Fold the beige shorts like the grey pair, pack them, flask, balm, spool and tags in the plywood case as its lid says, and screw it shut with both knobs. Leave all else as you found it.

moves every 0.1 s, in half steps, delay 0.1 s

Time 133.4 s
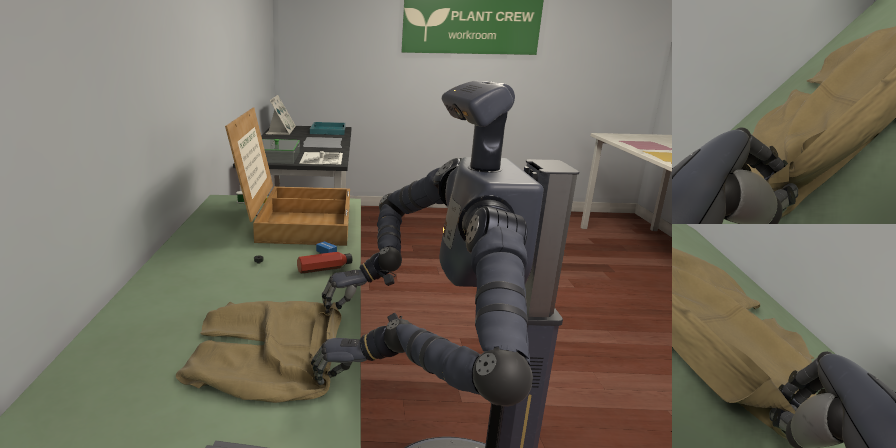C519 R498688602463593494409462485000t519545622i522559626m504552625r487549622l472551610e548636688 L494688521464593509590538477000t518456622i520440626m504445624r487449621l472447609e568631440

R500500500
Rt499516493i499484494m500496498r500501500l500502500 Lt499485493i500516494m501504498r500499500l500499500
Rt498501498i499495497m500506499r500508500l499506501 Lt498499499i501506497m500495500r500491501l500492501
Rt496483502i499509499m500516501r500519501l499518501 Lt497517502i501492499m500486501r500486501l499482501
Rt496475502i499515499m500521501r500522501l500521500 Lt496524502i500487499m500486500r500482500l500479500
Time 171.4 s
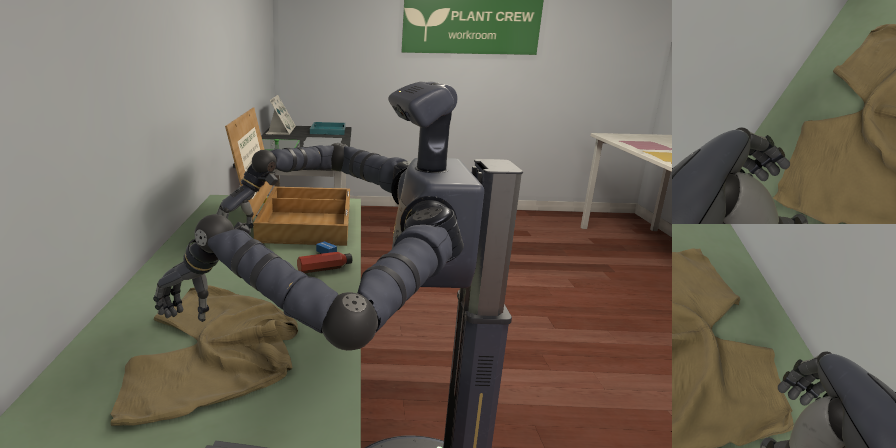C519 R431634620504600503411505454051t515514624i521580625m504580625r487580621l472582609e502593691 L426634504504600497587495451051t515487624i521421625m504420625r488419622l472418609e505609447

R558462473503508492500 L561460528498500492500
R547468478502506495500 L549468522
R527482486 L527482513
R509494495 L509494504499500498500
R500500500499500498500
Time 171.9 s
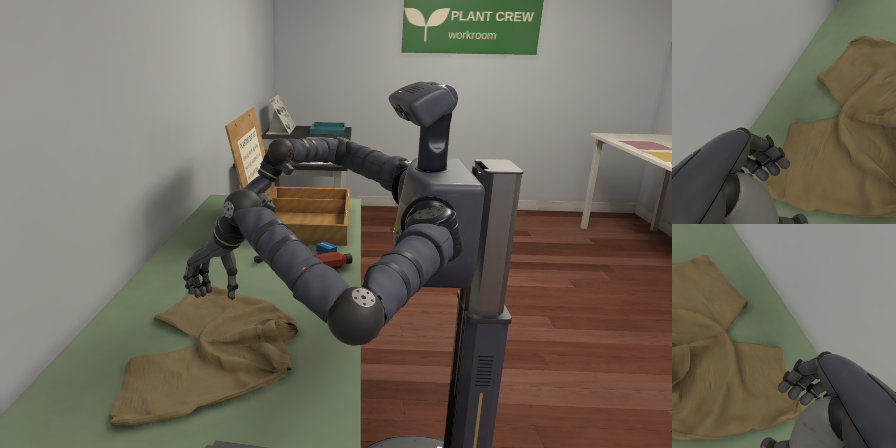C519 R441627616508600504409509458051t515514624i521580625m504580625r487580621l472582609e502589691 L437627508507600496587491452051t515487624i521421625m504420625r488419622l472418609e506607445

hold
hold
L500498500
B496500500
B485500500
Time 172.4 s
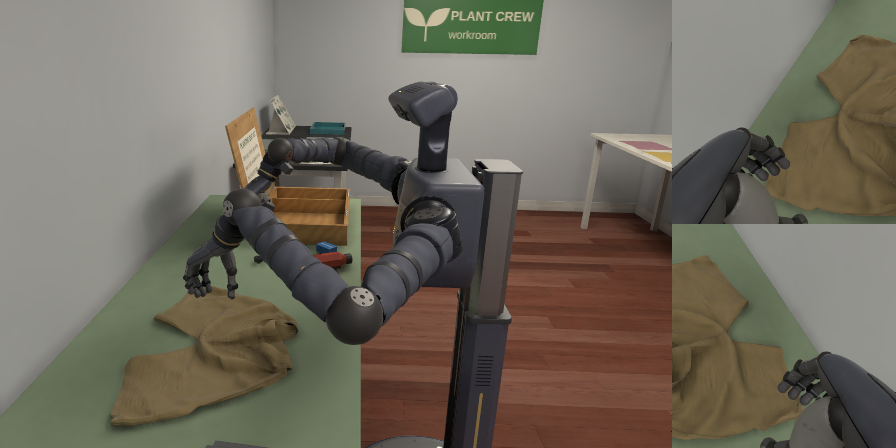C519 R441628616508600504409509458051t515514624i521580625m504580625r487580621l472582609e503589691 L437627508508600496587491451051t515487624i521421625m504420625r488419622l472418609e507606446

B470500500
B456500500
B447500500
B443500500
B445500500
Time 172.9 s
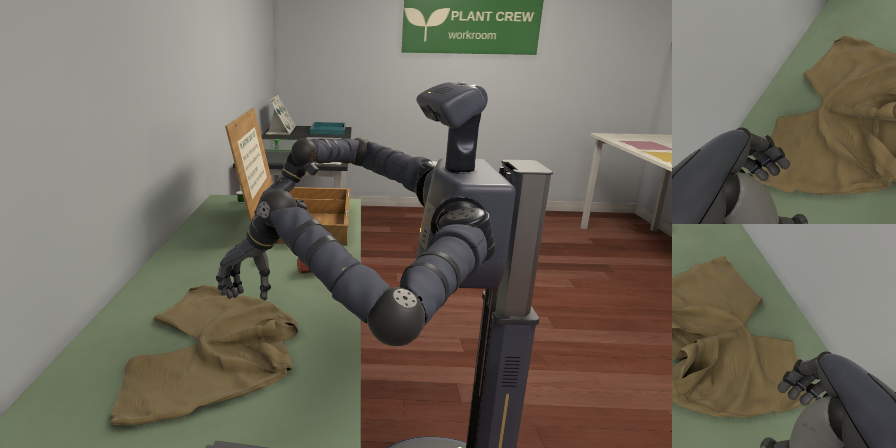C519 R465627615508600504409509458051t515514624i521580625m504580625r487580621l472582609e526589691 L461627507508600496587491451051t515487624i521421625m504420625r488419622l472418609e530606445

B452500500
B464500500
B478500500
hold
hold
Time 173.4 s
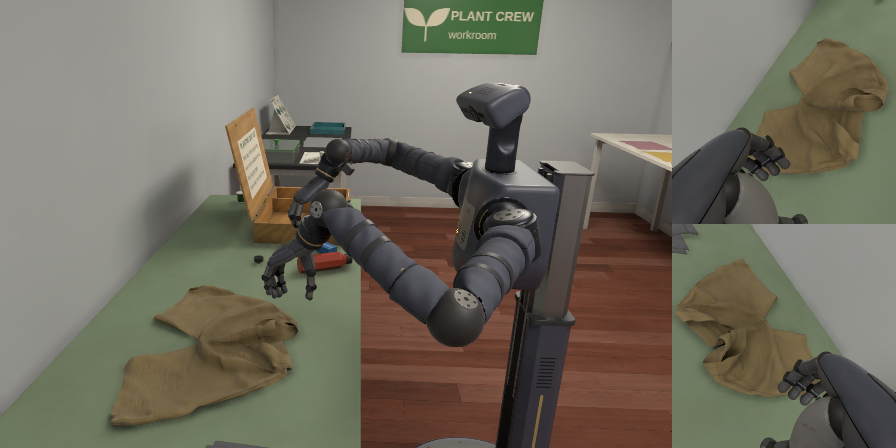C519 R482627614508600504409508458051t515514624i521580625m504580625r487580621l472582609e543589690 L478627507507600496587492451051t515487624i521421625m504420625r488419622l472418609e546606444

hold
hold
hold
R505504497499502503500t500499500i500501500l500501500 L503512510i500499500l500499500
R499514494499506503500t500498500i500502500m500501500r501502500l500502500 L497532521501498502500t500501500i500498500m500499500r500499500l500498500
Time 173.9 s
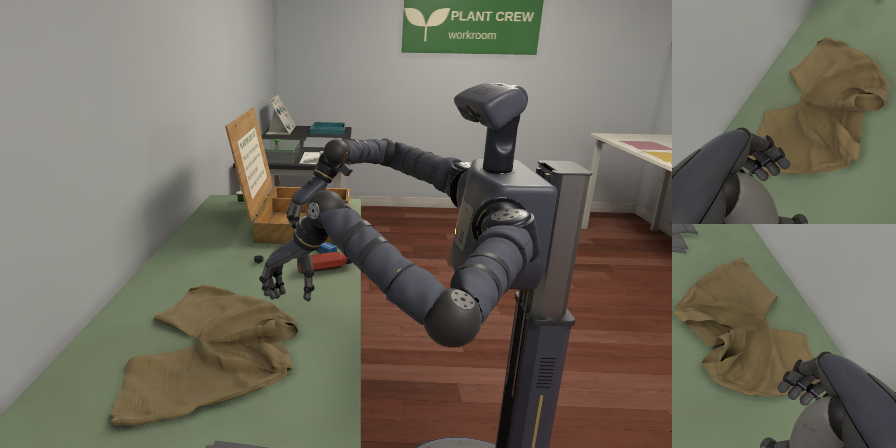C519 R481628614507600503409508459051t515514624i521580625m504580625r487580621l472582609e542590690 L477628508507600496587491452051t515487624i521421625m504420625r488419622l472418609e546607445

R495526489499508503500 L492554533502498504500
R496530484499510503500t500498500i500502500m500502500l501502500 L491566540503498505500
R498530483498510505500 L494570546503498505500t500501500r500499500
R498530483498512505500t500498500i500502500m500502500r500502500l500502500 L495570547503496505500t500501500i500499500m500499500r500499500l500499500
R498532483498512505500l500501500 L492570547
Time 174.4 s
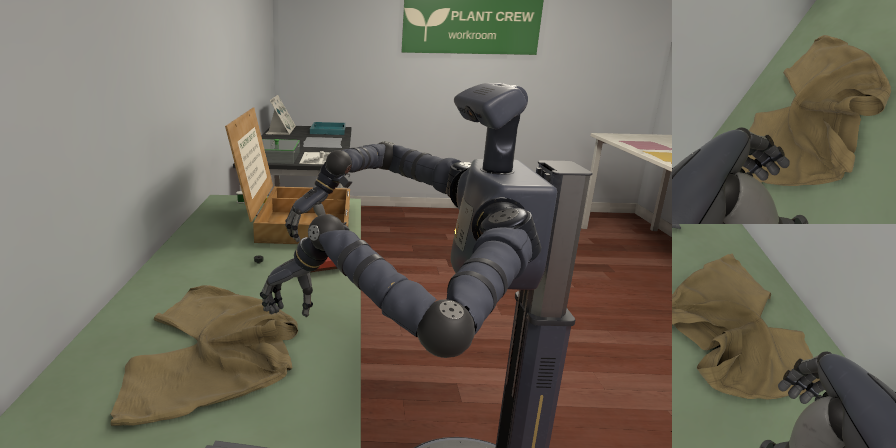C519 R480635610504600502406505467056t515511624i521582625m504582625r488583621l473585609e540593689 L475645519504600498588496454054t515488624i521419625m504419625r487418621l472416609e544615448

R496532484498512505500t500498500i500502500m500502500r500502500l500501500 L490572547502498504500t500502500i500499500m500499500r500499500
R496534484498510505500l500501500 L489572546503496505500t500501500r500499500
R498532483498510505500 L493572544503496505500
R495538482499514503500 L493570544503498505500
R492546479499514503500e478516478 L492572542504498507500e492536524
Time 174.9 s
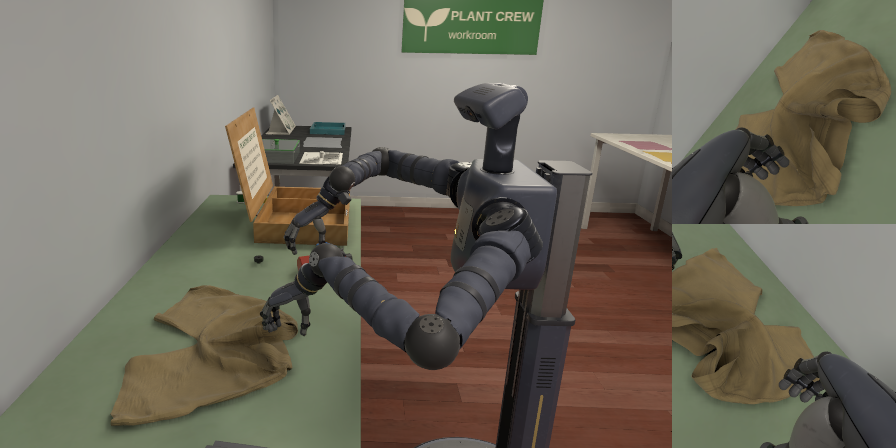C519 R479645606500600500402500478059t515510624i521584625m504584625r488584621l472587609e536597685 L472664531500600500590500456056t515489624i521418625m504418625r487417621l472415609e540625454

R489554479500516500500 L489574539504496507500
R489554479500516500500 L488576535504494507500
R492548484500512500500 L491578527
R495534491 L495578516502498504500
R498522496500502500500 L500564509
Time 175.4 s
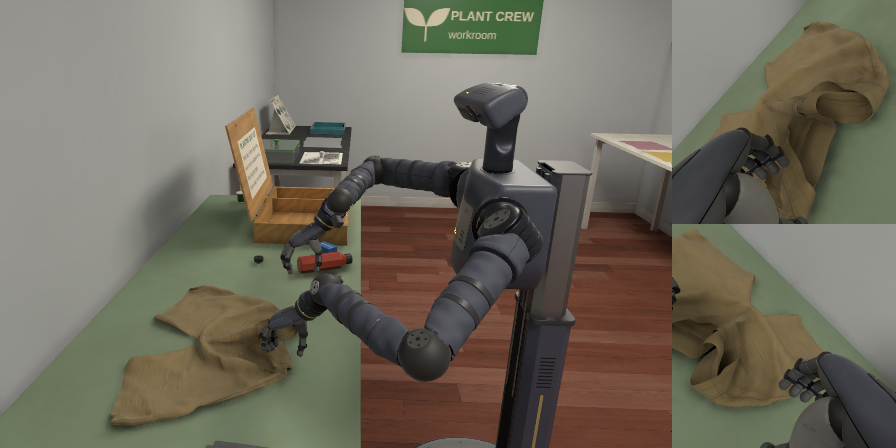C519 R476657601500600500401500489059t515510624i521584625m504584625r488584621l472587609e531603680 L469685539495600503591505459056t515489624i521418625m504418625r487417621l472415609e540636461

R499512498 L502548504
R500506500 L500524500
hold
L502502499
R500498500 Li500499501
Lm501499500
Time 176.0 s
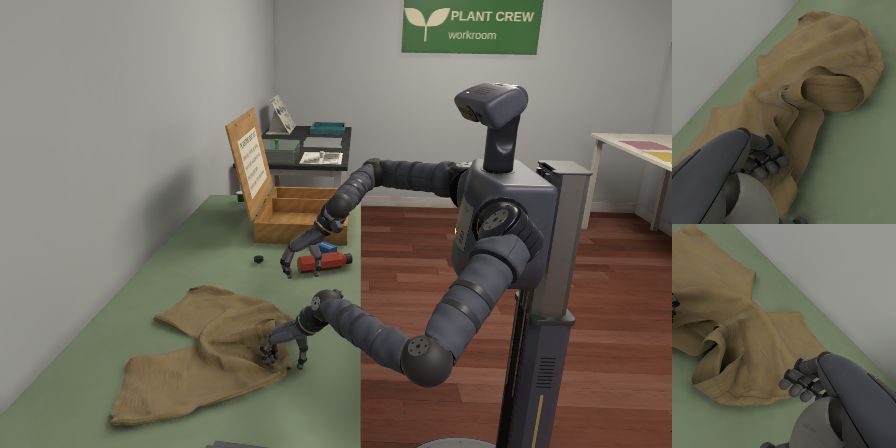C519 R476659601500600500401500490059t515510624i521584625m504584625r488584621l472587609e531604679 L470691540495600503591506459056t515489624i521417626m504417625r487417621l472415609e541639462

hold
Lt500501500
R499498498
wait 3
Lt500495501i500508500m500505500r500505500l501505500
Lt500495500i500509499
Li500505499m500505500r500505500
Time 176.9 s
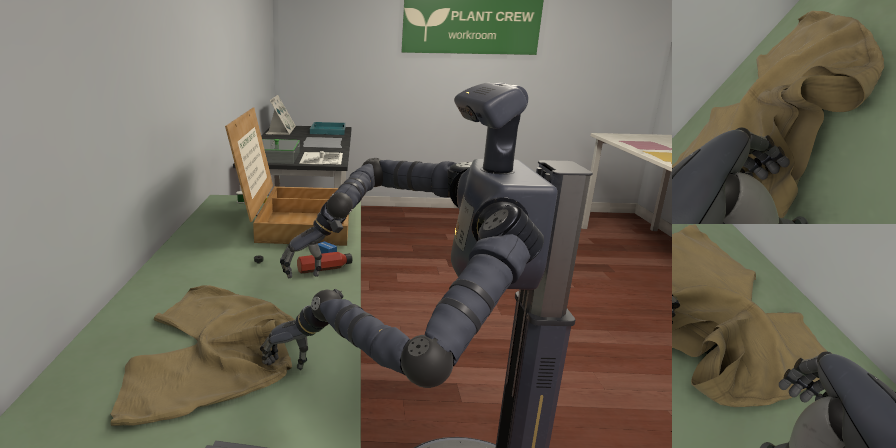C519 R476659601500600500401500490059t515510624i521584625m504584625r488584621l472587609e531604679 L470691540495600503591506459053t515488625i521420626m504419625r487419622l473418609e541639462

Lt500496500i500504500m500505500r500505500l500504500
Lt500496500m500505500r500505500l500504500
Lt500496500
Lt500499500m500501500r500504500l500504500
Lt500494499i500505499m500502499r500506500l500507500
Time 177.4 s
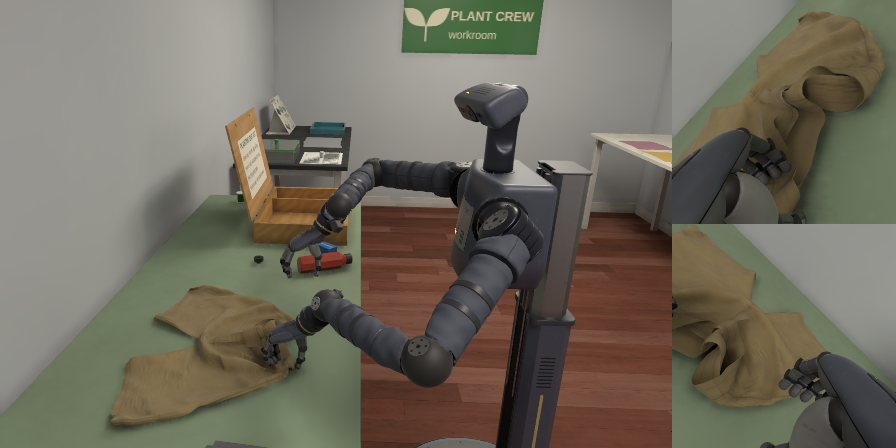C519 R476659601500600500401500490059t515510624i521584625m504584625r488584621l472587609e531604679 L470691540495600503591506459041t515482624i521425626m504425625r487426622l473423609e541639462

Lt501488498i500508498m500504499r500506500
Lt502479495i500513497m500507498
Lt502477494i499514497m500508499r500503500l500503500
Lt501482495i499511498m500507499r500504500l500503500
Li500508499m500506500r500505500l500505500
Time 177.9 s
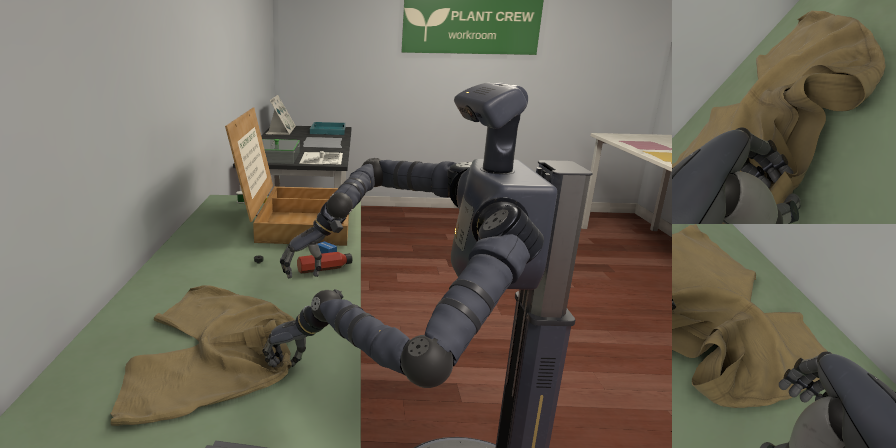C519 R476659601500600500401500489059t515510624i521584625m504584625r488584621l472587609e531604679 L470691540495600503591506459010t517460620i521438623m504433624r487432622l473431609e541639462

Lt500493498i500508499m500506500r500506500l500505500
Lt501492497i500509498m500506499r500506500l500505500
Lt501491497i500509498m500506499r500505500l500505500
Lt501490496i500510497m500505499r500505500l500504500
Lt501489496m500505499l500503500
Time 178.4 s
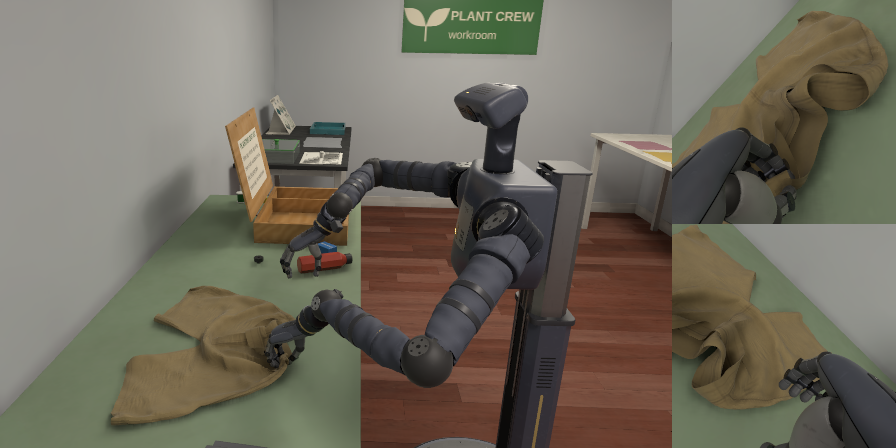C519 R476659601500600500401500489059t515510624i521584625m504584625r488584621l472587609e531604679 L470691540495600503591506459003t517458620i521441624m504439624r487439622l473438609e541639462

Lt501488496i499511497m500505499r500504500l500503500
Lm500505499
Lt501487495i499512496r500503499l500502500
Lt501486494i499513495m500506498r500504499l500503500
hold
Li500514495m500506498
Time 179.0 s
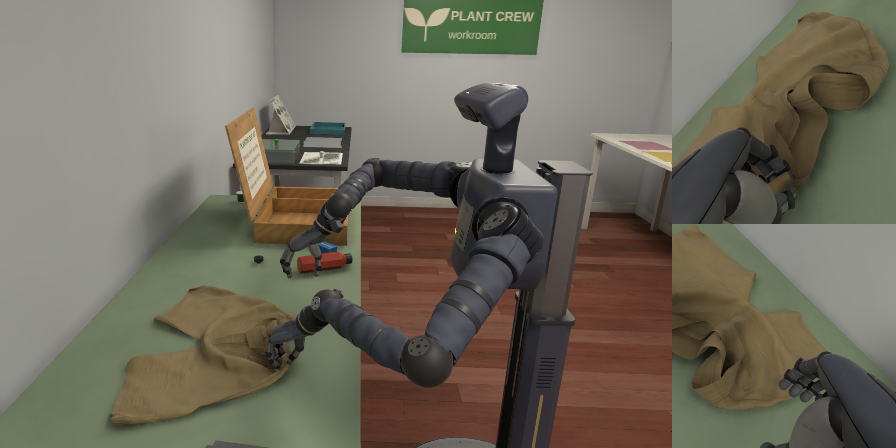C519 R476659601500600500401500490059t515510624i521584625m504584625r488584621l472587609e531604679 L470691540495600503591506459001t516458621i520441625m504442624r487445622l472444609e541639462

Lt501485494
L501500497
L501492493m500506498r500502500l500501500
L503480487t501484493i498514495
R500500500 L504466482i498515495
L507460474m501506498l500501500
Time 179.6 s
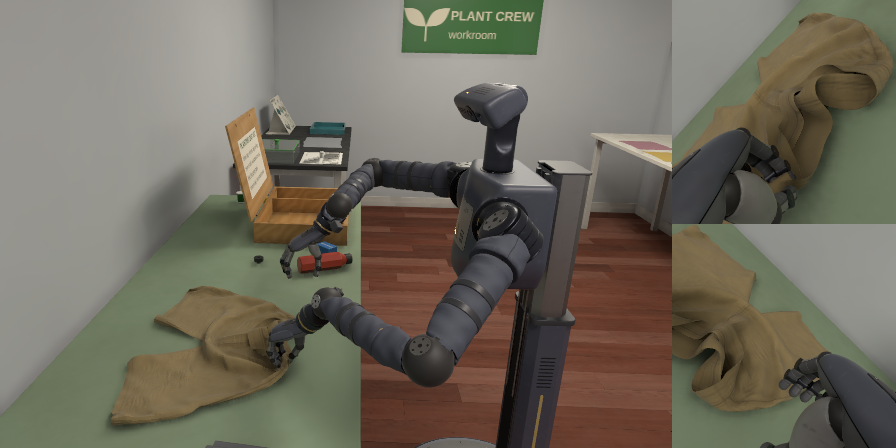C519 R476659601500600500401500489059t515510624i521584625m504584625r488584621l472587609e531604679 L470687537495600503591506459000t516458621i520442625m504443624r487447622l472445609e542637460

L508466467t502483493r501502500l500501500e512470470
L509474460i500516494l500502500
L511480454m500506497
L511484454t502482492r500502499
L512486453m500507497
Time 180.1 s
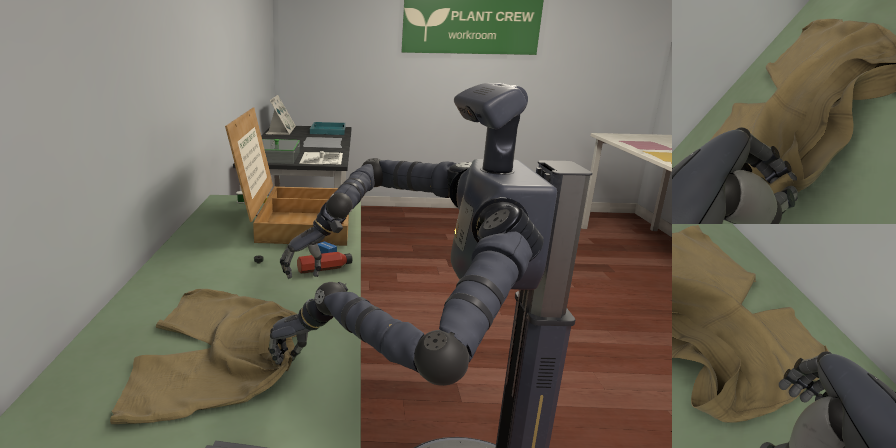C519 R476659601500600500401500489059t515510624i521584625m504584625r488584621l472587609e531604679 L473680527495600503591506459000t517458622i522442626m504444625r488448622l472447609e547630451

L511486456
L507488465
L504494478i498516494
L504496489l500501500
hold
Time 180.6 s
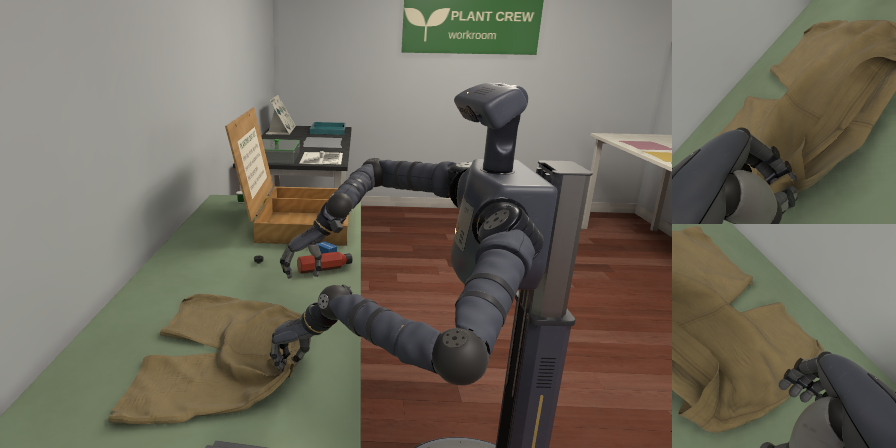C519 R476659601500600500401500490059t515510624i521584625m504584625r488584621l472587609e531604679 L474678519495600503591506459000t517458622i522443626m504444625r487449622l472447609e552626446

L500500500t501481492r500502500
hold
Li498516494
hold
Lm500507497
R501500497500502500500 Lt502480491i499517493l500501500
R503508487501506502500
R505520475499510503500 Lm501507497
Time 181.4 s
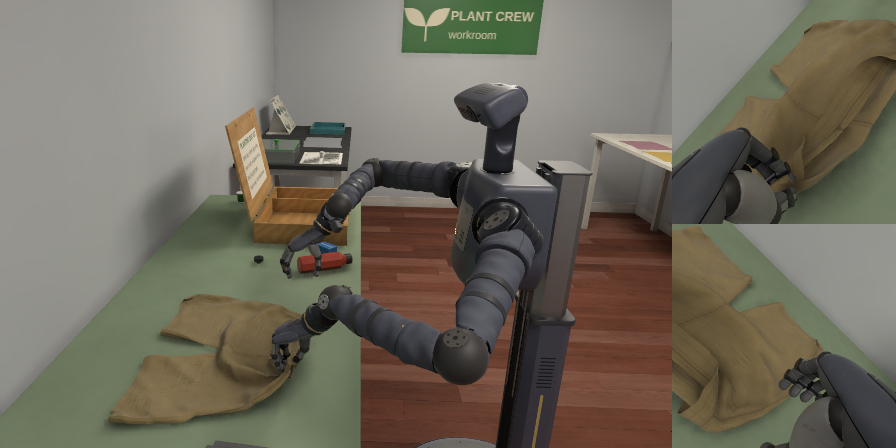C519 R476659601500600500400500491059t515510624i521584625m504584625r488584621l472587609e530605678 L474678519495600503591506459000t516458622i521443626m503445625r487449622l472449609e552626446

R511534459499516503500e473522460
R511544447500522504500e464528442
R512550445501524506500e464534433 Lr500502499
R513554446500524504500
R512548458500520504500
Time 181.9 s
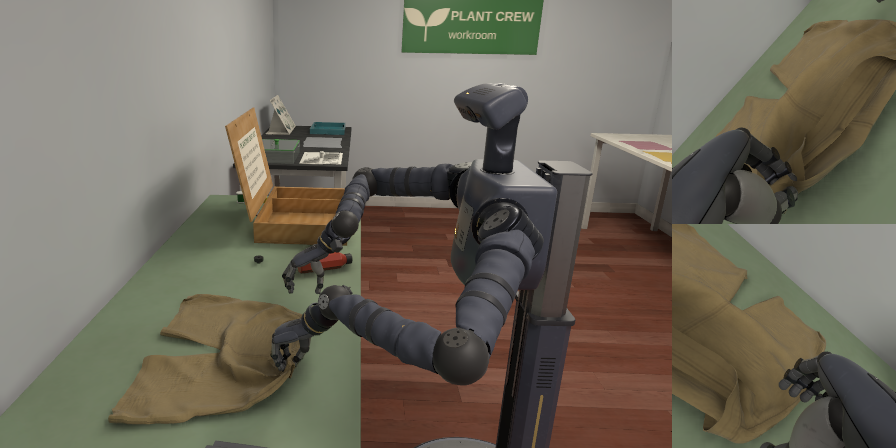C519 R479670588496600500400496508059t515510624i521584625m504584625r488584621l472587609e522613663 L474678519495600503591506459000t516458622i522443626m504445625r487450622l472449609e552626446

R509538473501516502500
R504520487501508502500
hold
hold
hold
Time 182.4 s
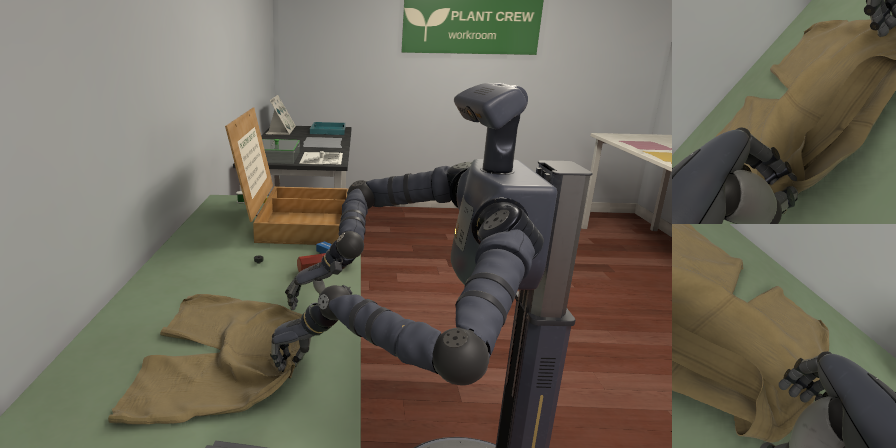C519 R480677583494600501402494517059t515510624i521584625m504584625r488584621l472587609e520617658 L474678519495600503591506459000t516458622i522443626m504445625r487450622l472449609e552626446

hold
R498528496501492502500
R496558493499486503500
R499570494499490503500e506528495
R499564498
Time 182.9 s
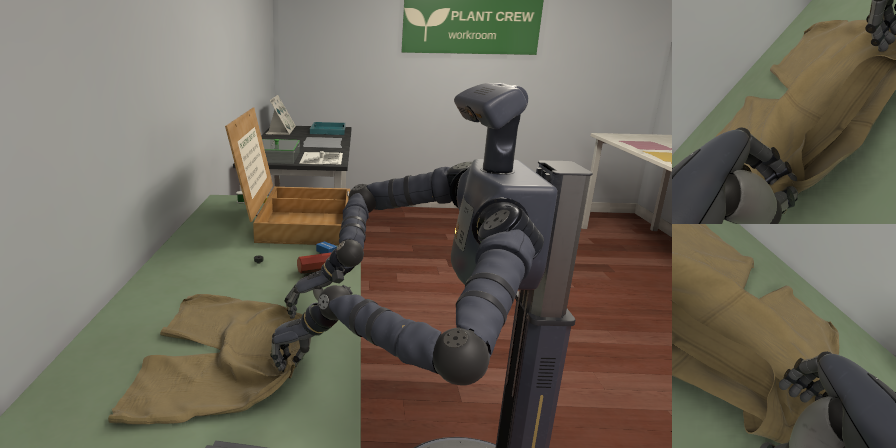C519 R479686582493600501401493511059t515510624i521584625m504584625r488584621l472587609e521621657 L474678519495600503591506459000t516458622i522443626m504445625r487450622l472449609e552626446

R502540499
R502514499
Ri499500500
Rt501499500
Rt501501500i499499500r500499500l500499500
Rt501505500i500495500m500495500r500495500l500491500
Rl500490500
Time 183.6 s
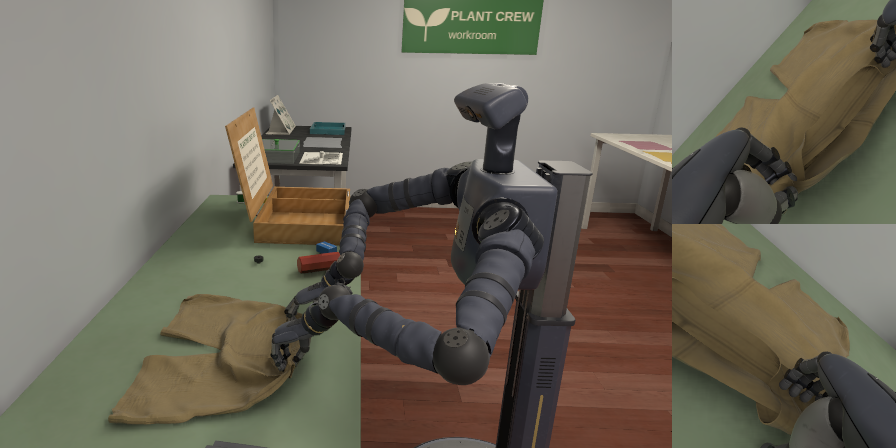C519 R479691582493600501401493511060t514510624i521585625m504584625r488584621l472586609e522624656 L474678519495600503591506459000t516458622i522443626m504445625r487450622l472449609e552626446

Rt501505500i500495500m500495500r500495500l500496500
Rt500505500i500495500m500495500r500495500l500498500
Ri500495500m500495500r500495500
Rt500504500i500495500m500495500
Rt500504500m500497500
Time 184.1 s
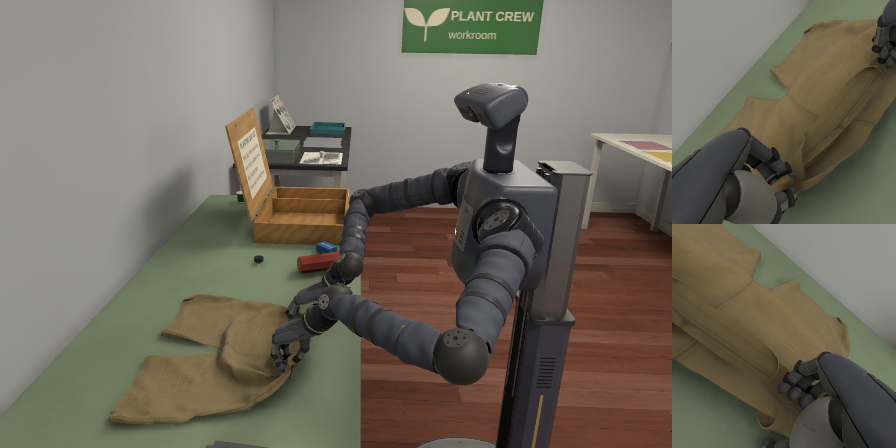C519 R479691582492600501401492511046t515515624i521577625m504577625r488576621l472578609e522624656 L474678519495600503591506459000t516458622i522443626m504445625r487450622l472449609e552626446

Rt501507500i500497500r500495500l500495500
Rt501515498i500493499m500496499
Rt501515498i500493499r500495500l500495500
Rt501520495i500489498m500493498r500495500l500496500
Rt502518495i500489498m500492499r500495500l500495500
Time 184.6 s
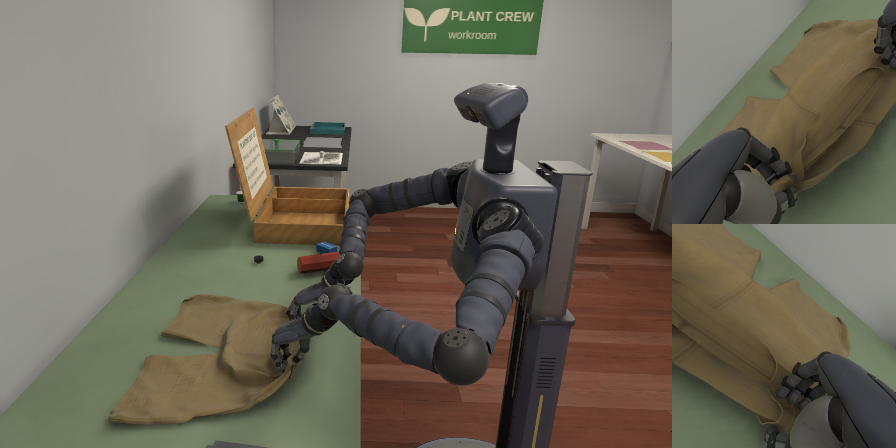C519 R479691582493600501401493511026t516530623i521569624m504572624r488571621l472572609e522624656 L474678519495600503591506459000t516458622i522443626m504445625r487450622l472449609e552626446

Rt501515495i500490498m500492499r500495500l500495500
Rt501510497i499491498m500493499r500495500l500495500
Rt500507498i499492498m500494499r500494500l500495500
Rt501507498i499492498m500495499l500496500
Rt501508497i500491498m500495499r500495500l501496500
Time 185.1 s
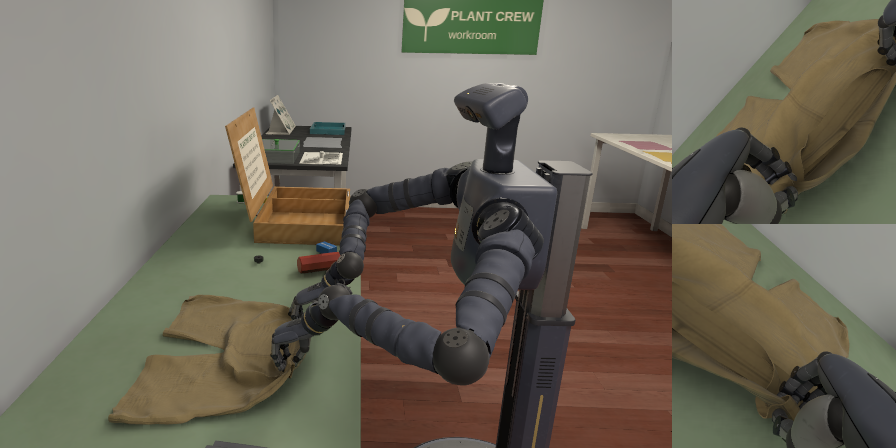C519 R479691582493600501401493511004t516543620i520561624m504563623r488563622l472565609e522624656 L474678519495600503591506459000t516458622i522443626m504445625r487450622l472449609e552626446

Rt501509497i500490498m500495500l501497500
Rt501510496i500490497m500495499r500497500l500497500
Rt501511496i500489497m500494499r500497500l500497500
Rt501512495i500488496m500494498r500497500l500497500
hold
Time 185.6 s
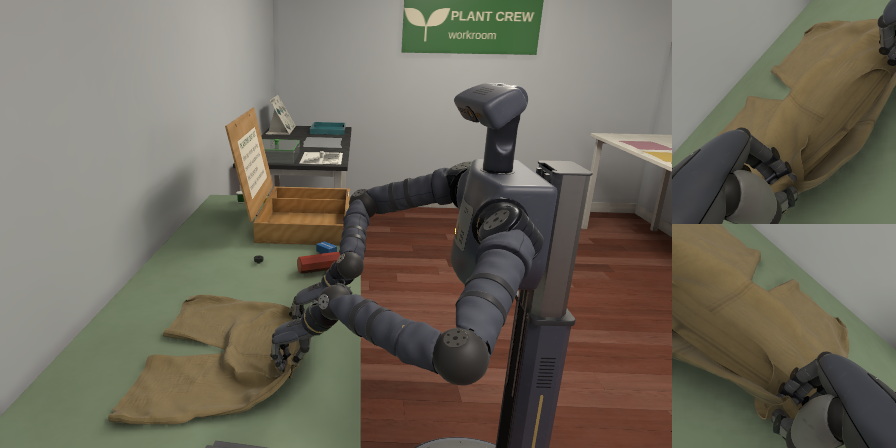C519 R479691582493600501401492511002t517543620i521560625m504561624r488558622l472560610e522624656 L474678519495600503591506459000t516458622i522443626m504445625r487450622l472449609e552626446

Rt501513495i499488496m501494498r500497500l500498500
hold
Rm500494498
Rt501514495i499487496m500493498l500499500
R501498502 L502496499
R504488507500498500500t501514494i499486495r500498500l500499500 L505492497498498501500
R505476515500496500500t501515493m500492497r500497500l500498500 L511486495498496501500
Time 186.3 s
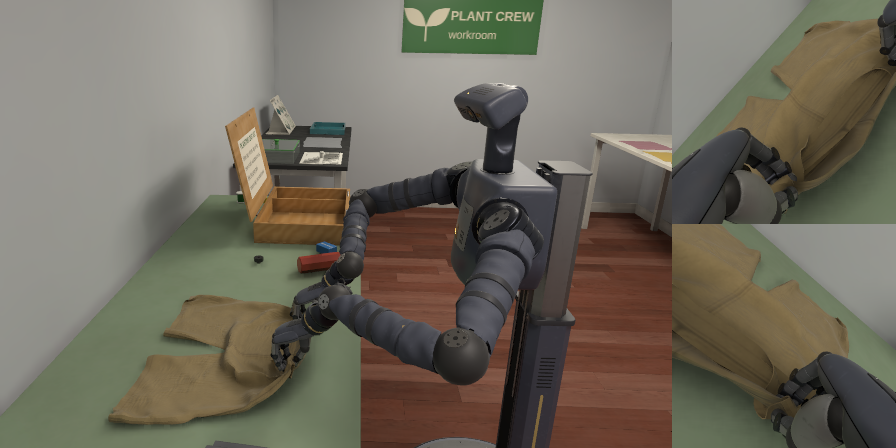C519 R479691582493600501401493511002t517543621i521560625m504559625r488556622l472557610e522623657 L475678518495600503591506459000t516458622i522443626m504445625r487450622l472449609e552626446

R508460521500494500500i499485495 L516480492500494500500
R510452524500492500500 L520476490500492500500
R512450528500490500500m501492497e509462540 L521474489500490500500
R514452531500490500500t501516493i499485494r500499499l500499500 L521476489499492498500
R518458536502490499500 L521478489499492498500
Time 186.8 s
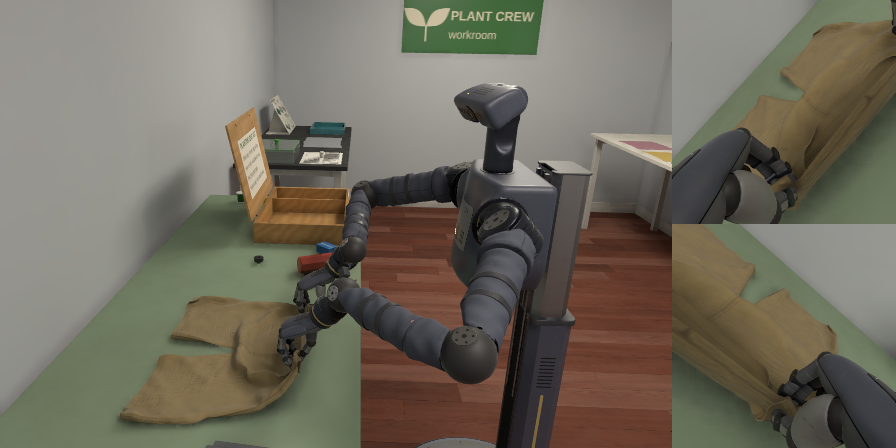C519 R482679587492600500400492503001t517543621i521560626m504558625r488553622l472555610e524616667 L479672517495600503594506465000t517458622i522442626m504445626r487451622l472449609e555623443

R522462543501490497500i499484494 L521480487498492501500i498518493
R522464547501490497500r500499500 L521482485498492501500
R522464547502490499500t497516493m500493497 L522482482497490499500
R520464548504488498500l500499500 L521482483497490499500m500507497
R519468546504490498500 L517484480497490499500
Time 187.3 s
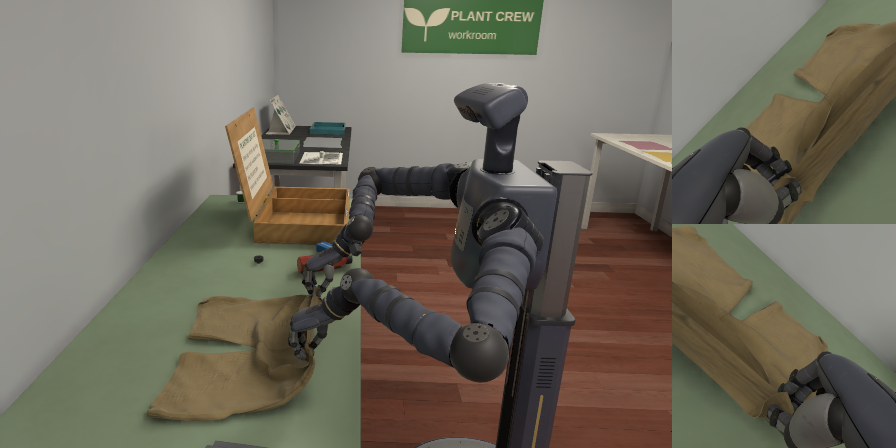C519 R488669596493600498401493492000t524546621i521561626m504553624r488552622l472554610e532609679 L485667516495600503596506471000t524455621i522440627m504447625r487451621l472449609e558620441

R514474542502494499500t494514494i499482493r500499500 L512486480
R509484531502496499500i499481493 L508490480496494500500i497521492l500501500
R503494523l500499500
Rm500498500r500499500 Lt492484493
L497502486
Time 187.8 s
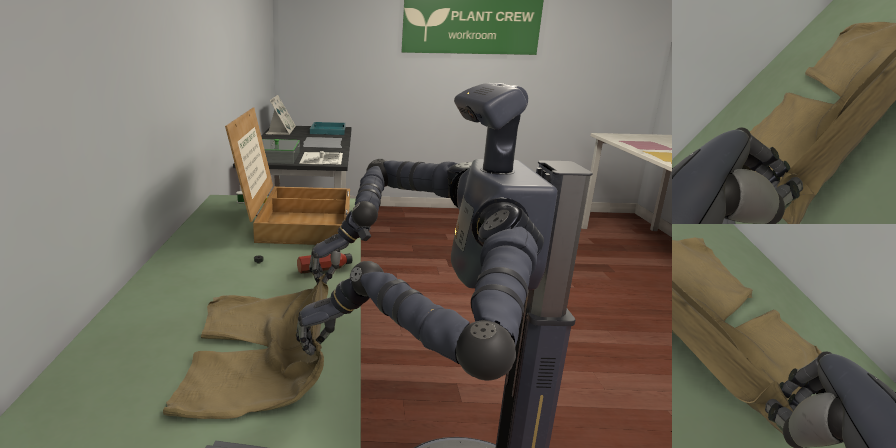C519 R492664601494600498401494485000t528548620i523562627m504550622r488551622l472553610e536606685 L488664515494600502596506474000t527453621i519440627m504449624r487451621l472450609e560619440

Rt491512494 Lr500501500
Ri497479493r500499500l501499500
Rt491513494
Lm501504498
hold
R496500513m500499499
R494500514e503488505 L495502485
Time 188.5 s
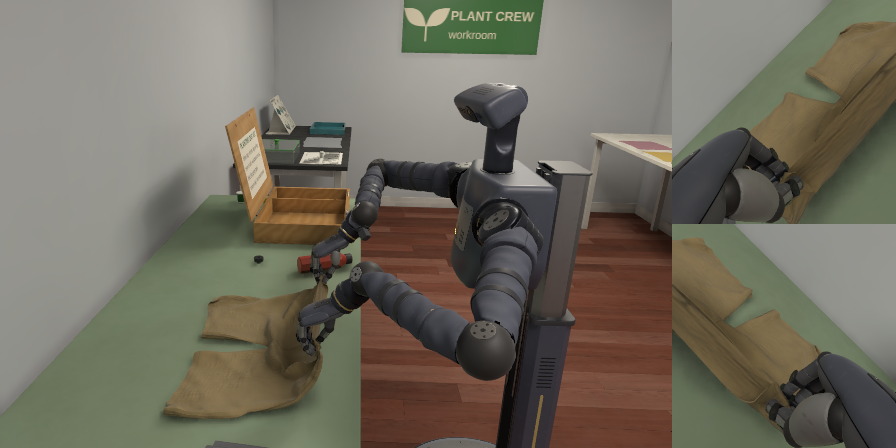C519 R492664601494600498401494485000t527549620i521562627m504549623r488550622l473551610e536606685 L488664515494600502596506474000t528452621i519440627m504449624r487452621l472450609e560619440

R489502514e501488502 L490502485 B497500500
R484502513e500494500 L486500485 B494500500
R482502513 L482500487 B492500500
R479500513 L479500486 B490500500
R473502514 L473502487 B488500500
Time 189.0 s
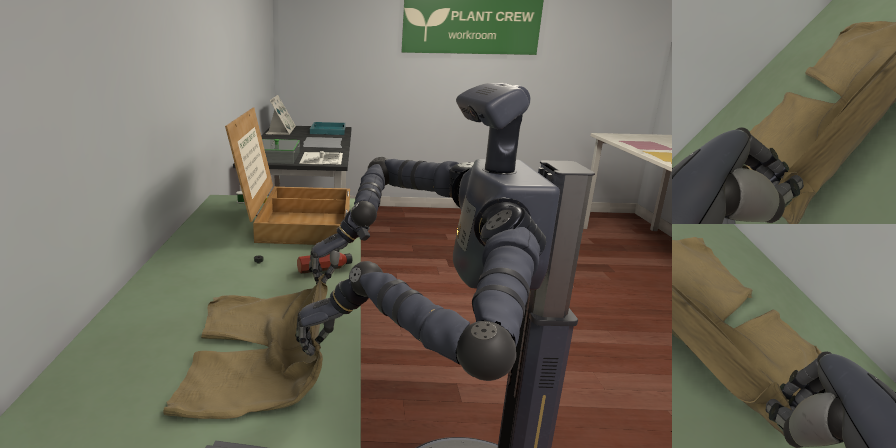C519 R491664601494600498401494485000t527549620i521562627m504548622r488550622l473551610e539604684 L488664515495600503596506474000t528452621i519440627m504449624r487452621l472450609e561620441

R471502513 L469502487 B486500500
R469502514 L469500487 B485500500
R467500514 L468500485 B485500500
R465500515 L466500486 B485500500
R464502514 L464500487e483494506 B485500500
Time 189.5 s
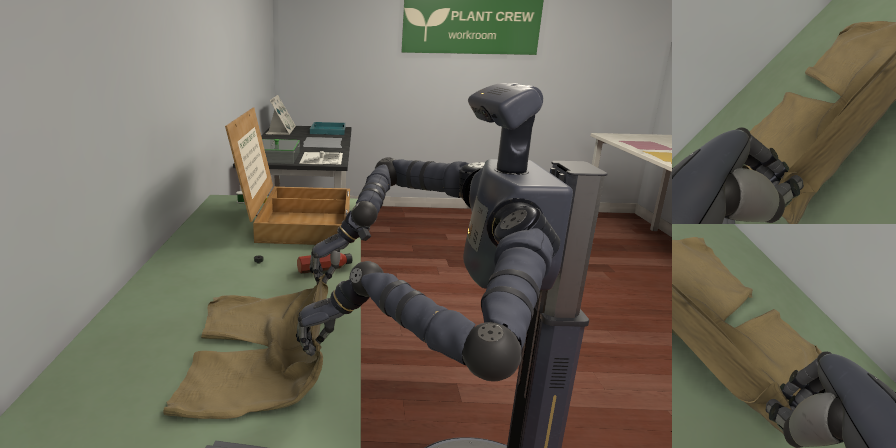C519 R492664601494600498401494485000t527549620i521562627m504548622r488549622l473551610e545604682 L488664515495600502596506474000t528452621i519440627m504449624r487452621l472450609e564622443

R466502513 L466500486e484498508 B485500500
R469500514 L470500486e489500505 B486500500
R471500514 L473502487 B487500500
R476502514 L475500486 B489500500
R479502515 L479502486 B492500500
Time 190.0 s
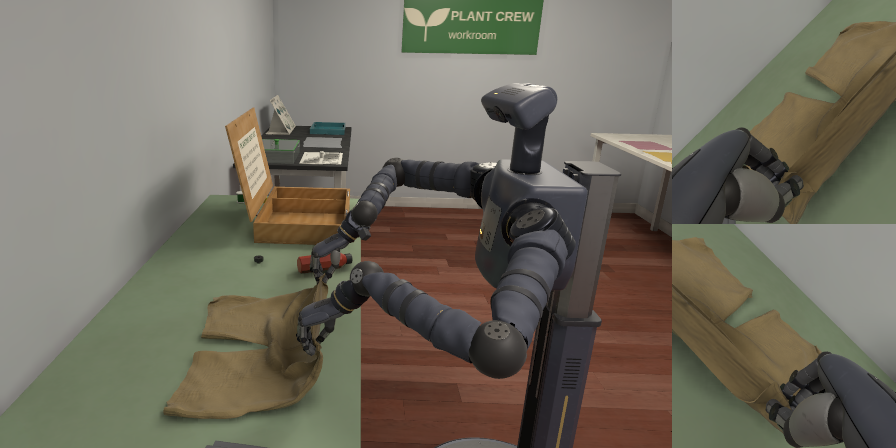C519 R492664601494600498401494485000t527549620i521562627m504548622r488549622l473551610e550604680 L488664515495600502596506474000t528452621i519440627m504449624r487452621l472450609e567622446

R482502513 L484502486 B494500500
R487502513 L488502486 B496500500
L493502486
hold
hold
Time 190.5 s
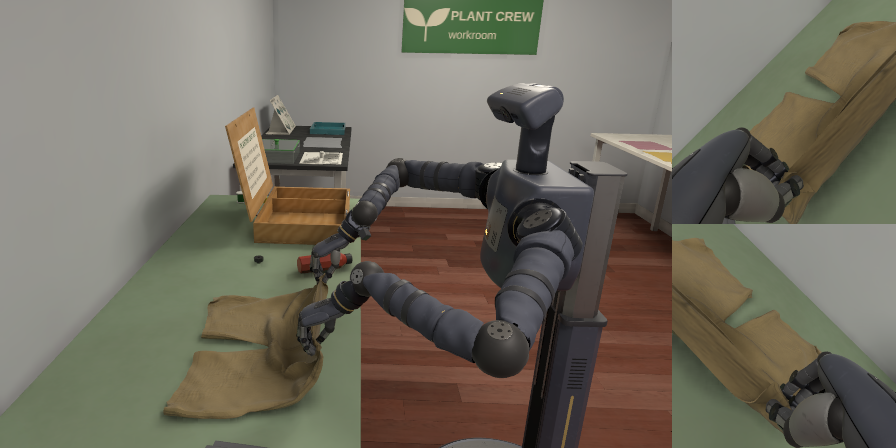C519 R492664601494600498401494485000t527549620i521562627m504548622r488549622l473551610e552604679 L488664515494600502596506474000t528452621i519440627m504449624r487452621l472450609e568622447

hold
hold
R503500501500500500500 L502500499500500500500
R507504501 L506504499
R511510504 L511508495499498498500
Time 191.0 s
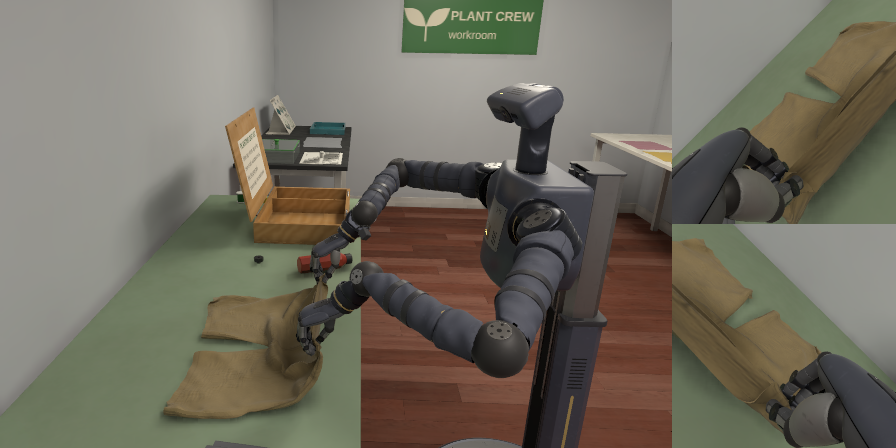C519 R492664600494600498402494484000t526549620i520562627m504548622r488549622l473551610e552604679 L489664516495600503596506474000t528452621i519440627m504450624r487452621l472450609e568622447

R517516507501502497500 L519514493
R523522506503504496500 L525520492496498497500
R528524506503504496500 L529524490
R528524506503502496500 L529524490498498496500
R527524509503502496500 L527524491497498495500
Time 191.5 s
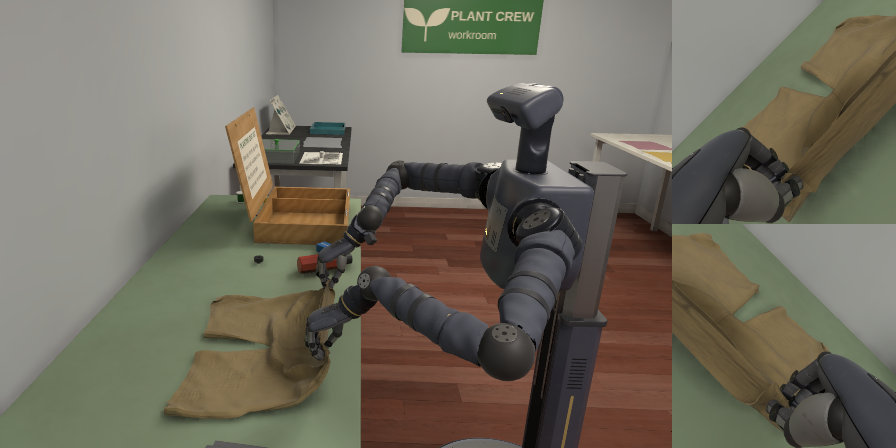C519 R498668600497600498401496485000t526549620i520562627m504548622r488549622l473551610e553607680 L495669515496600502597504474000t528452621i519440627m504449624r487452621l472450609e572623445

R527524509503504496500 L526522489
R527526509503504496500 L526522489496498497500
R527524509503502496500 L528522488496498496500
R527524509502502495500e505502506 L528522488497498495500
R529522508502504495500 L529522487497498495500
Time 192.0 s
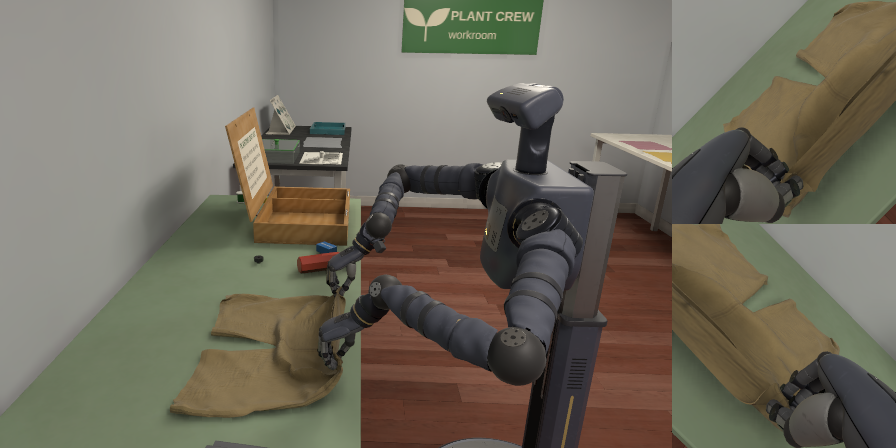C519 R505674600500600499401499485000t526549620i520562627m504548622r488549622l473551610e554610681 L502674515500600501597500475000t528452621i519440627m504449624r487452621l472450609e575624443

R529520508504504494500 L529520487496498493500
R531520509503502492500 L530520489496498493500
R530520510503502492500 L530518489495498494500i501521492
R530520510504502494500 L530518489495498494500
R529522508504502494500 L529520490495498491500
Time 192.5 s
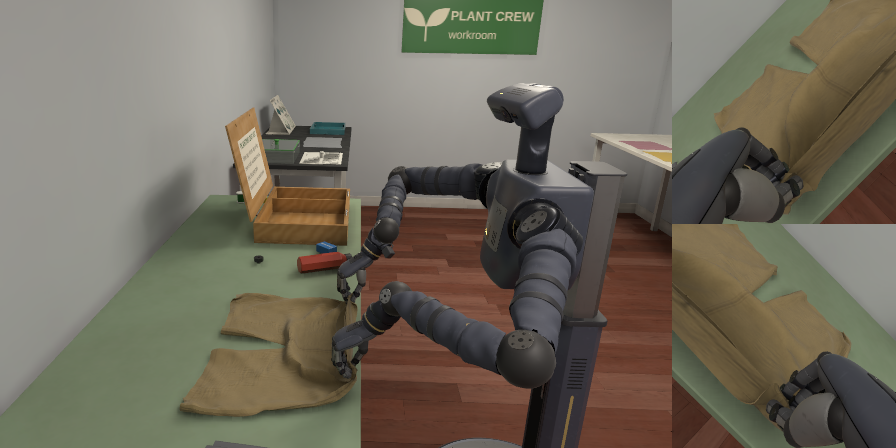C519 R514679600506600500401505486000t526549620i520562627m504548622r488549622l473551610e554612681 L510679514505600499597495475000t528452621i520440627m504449624r487452621l472450609e578624442

R526524507503502492500 L526524489495498491500t490485493
R521528507503502492500 L521526489496498493500
R518532509503502492500 L518530491496500493500
R507532510504502494500 L509532491496500493500
R496528509504502494500 L495528491497498495500
